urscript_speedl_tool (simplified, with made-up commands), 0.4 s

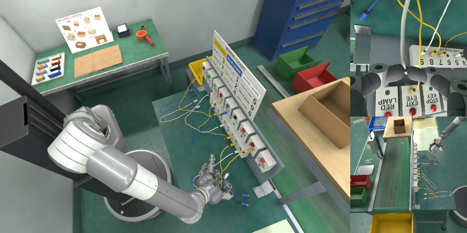R 109 854 207, 55 67 49, -59 -11 80, 4, tips 0 -19 160, 30 94 176, 0 8 160, -30 103 174. Base. Camera 1781, -11 83 54, 99 13 0

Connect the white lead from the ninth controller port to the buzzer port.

speedl(in_tool([-0.087, 0.205, 0.017, 0.30, -0.02, 0.27]), a=5)
rq_move(255)
set_thumb([0.000, 0.000, 0.000])
set_index([0.000, 0.000, 0.000])
set_middle([0.000, 0.000, 0.000])
set_ring([0.000, 0.000, 0.000])
set_base([0.000, 0.000, 0.000])
